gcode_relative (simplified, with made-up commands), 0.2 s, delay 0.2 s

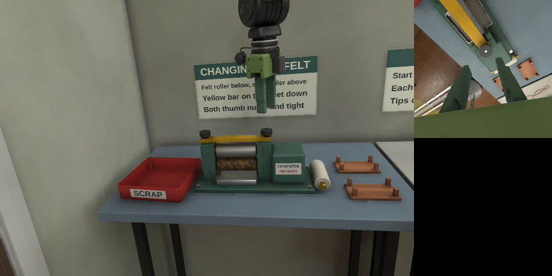R 907 68 210, 0 0 -100, 58 -81 0, 46. Base. Camera 246 452 411, 90 -30 -33, -34 -93 -9

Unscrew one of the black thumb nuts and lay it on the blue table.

G91 G1 X2.3 Y-0.6 Z-23.5 A0.0 B0.0 C0.2 S46.4
